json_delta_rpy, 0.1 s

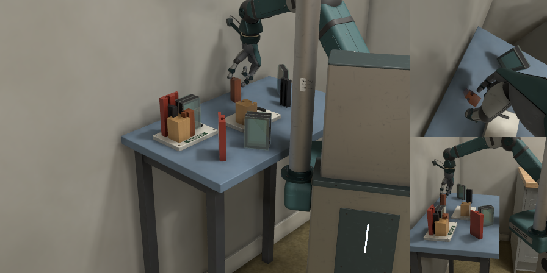R 474 446 79, -36 48 -80, 54 -58 -60, 31, tips 15 15 124, 15 78 125, 6 43 74. Base. Camera -1337 50 781, 86 24 -44, 26 -96 -2

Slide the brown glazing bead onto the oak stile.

{"arm": {"position": {"x": 0.1, "y": 0.3, "z": -3.9}}}
